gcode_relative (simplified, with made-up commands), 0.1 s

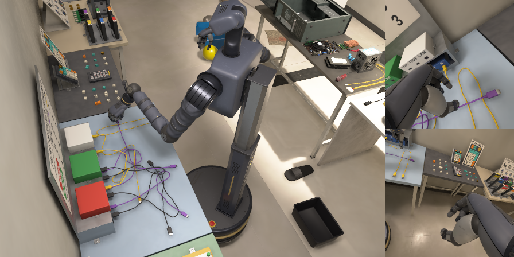R 367 -398 294, -9 18 -98, 90 43 0, 16, tips 15 25 125, 15 69 126, 7 43 74, -10 40 66, -22 39 60. L 568 223 103, 5 -2 -100, -54 -84 -1, 16, tips 15 -25 125, 15 -69 126, 6 -43 74, -10 -41 66, -21 -39 59. Base. Camera -358 1142 1423, 30 -60 -74, -87 -49 5

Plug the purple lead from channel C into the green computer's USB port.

T1 G91 G1 X0.0 Y0.0 Z0.0 A0.0 B0.0 C0.0 S15.5
T2 G91 G1 X8.2 Y-10.0 Z-11.9 A-0.2 B0.1 C-2.0 S16.2
